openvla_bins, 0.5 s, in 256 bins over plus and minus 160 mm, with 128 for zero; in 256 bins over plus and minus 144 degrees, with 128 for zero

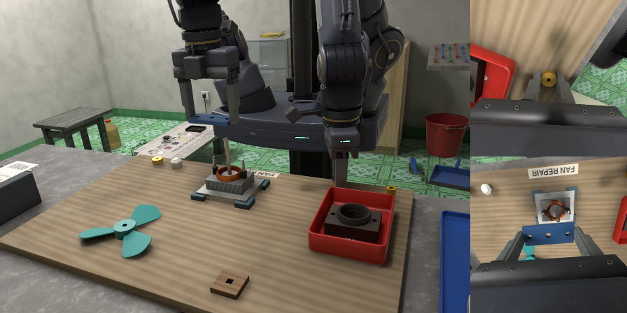R -44 -77 701, 9 91 40, 89 11 -44, 83. L 201 49 729, 9 91 40, 11 -40 91, 25. Base. Camera 386, -9 -91 -40

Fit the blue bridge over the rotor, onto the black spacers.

137 130 123 128 129 128 165 128 128 128 128 128 128 31 128 128 128
